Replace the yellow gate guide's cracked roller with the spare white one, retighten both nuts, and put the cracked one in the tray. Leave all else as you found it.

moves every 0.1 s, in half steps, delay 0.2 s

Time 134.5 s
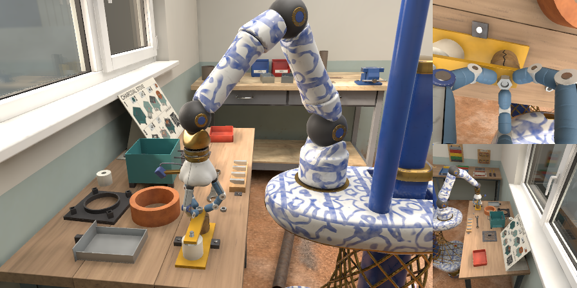C521 R490613431501600500545500589024t500480633i518510633m483510632e545499460

R500498500500508500500t500504500i496498500m504498500
R499500502500506500500t500498500i500500501m504498500
R500500500500506500500i501500500m502499500
R500500500500498500500t500502499i497498498m502499498
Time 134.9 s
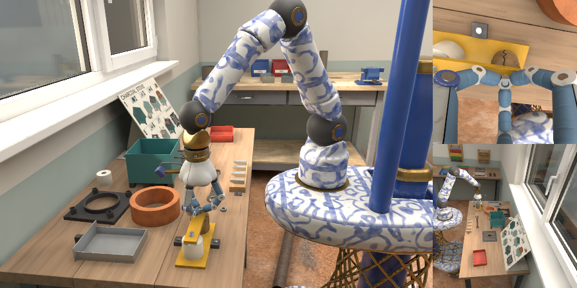C521 R490613431501600500549500587015t500485633i513508633m487508633e545499460

R500500500500456500500t500505498i494497496m505497496
R500500500500410500500i493496496m505497496
R500498500500386500500i495497497
R500498500500380500500i495496497
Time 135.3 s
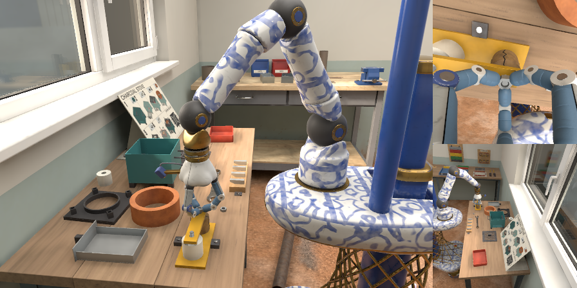C521 R490613431501600500539500592014t500485632i513508633m487507632e545499461

R500498500500380500500t500504498i494496496m506497496
R500498500500380500500t500504497i494495495m507497496
R500498500500380500500
R500498500500380500500
